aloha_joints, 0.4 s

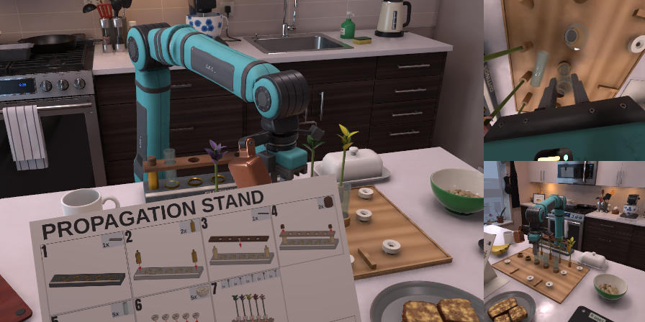R joints -26 4 91 0 85 86, 635 282 90, 0 0 -100, 86 51 0, 27. Camera 1488 79 582, -90 14 -42, 15 99 -1
[-0.459, 0.070, 1.583, -0.004, 1.487, 1.499, 0.25]

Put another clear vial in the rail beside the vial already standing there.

[-0.460, 0.071, 1.527, -0.005, 1.542, 1.500, 0.22]
